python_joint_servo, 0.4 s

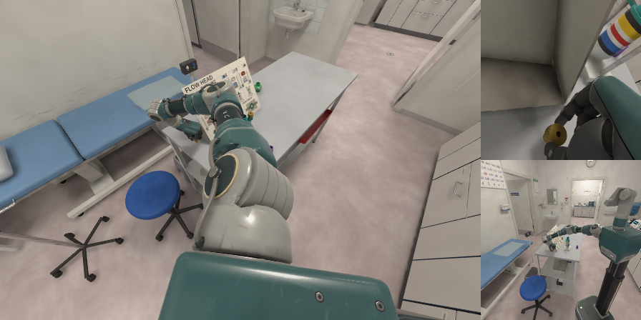R joints 47 70 -67 61 70 -101 154, 354 -606 901, 0 0 -100, -96 -28 0, 11, tips 15 28 124, 15 63 125, 7 44 65, -10 41 57, -21 41 52. Torso joints 804. Base. Head -83 55. Camera 62 -79 1514, 7 -56 -82, -99 -12 0
arm.servo_j([0.817, 1.229, -1.161, 1.066, 1.220, -1.764, 2.684])
arm.gripper.move(0.011)
arm.move_thumb(0.015, 0.028, 0.124)
arm.move_index(0.015, 0.063, 0.125)
arm.move_middle(0.007, 0.044, 0.065)
arm.move_ring(-0.010, 0.041, 0.057)
arm.move_little(-0.021, 0.041, 0.052)
torso.move(0.804)
base.move(0.000, 0.000, 0.000)
head.move(-1.450, 0.962)

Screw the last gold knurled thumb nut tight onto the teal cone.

arm.servo_j([0.737, 1.554, -1.189, 1.597, 1.097, -1.599, 2.451])
arm.gripper.move(0.000)
arm.move_thumb(0.016, 0.040, 0.121)
arm.move_index(0.017, 0.053, 0.122)
arm.move_middle(0.007, 0.045, 0.063)
arm.move_ring(-0.010, 0.042, 0.057)
arm.move_little(-0.021, 0.041, 0.051)
